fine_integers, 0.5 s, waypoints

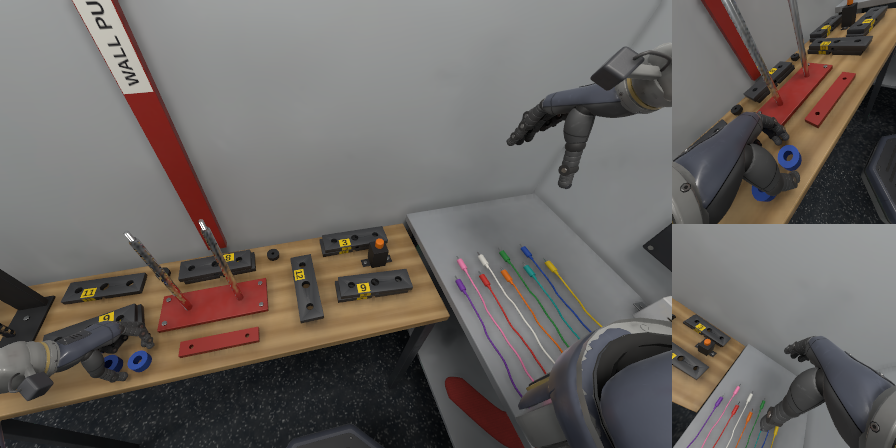R 418 -419 1147, 0 0 -100, 100 0 0, 96, tips 15 -12 123, 21 106 124, 4 106 125, -13 107 122, -28 104 102. L 387 350 790, -14 -25 -96, -86 50 0, 50, tips 15 -14 124, 24 -80 125, 6 -80 125, -10 -40 66, -21 -39 60. Base. Head -12 48. Camera 109 -18 1417, 66 -14 -74, -22 -98 0
41786,-41940,114708,-22192,-22199,15,9600,1496,-1202,12307,2111,10563,12425,395,10631,12533,-1254,10666,12163,-2814,10435,10223,38660,34990,79022,14388,-25012,2113,5036,1501,-1445,12404,2367,-7975,12525,614,-7986,12492,-963,-4017,6640,-2117,-3918,5997,0,0,0,-2174,8325

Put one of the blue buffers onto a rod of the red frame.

41787,-41937,114710,-22194,-22199,24,9600,1492,-1200,12307,2112,10562,12425,393,10631,12533,-1256,10666,12164,-2815,10434,10224,38649,34974,77728,14403,-25011,2109,4605,1508,-1881,12405,2368,-7585,12526,613,-7588,12486,-965,-4019,6654,-2094,-3920,6002,1,-4,-3,-2174,8325
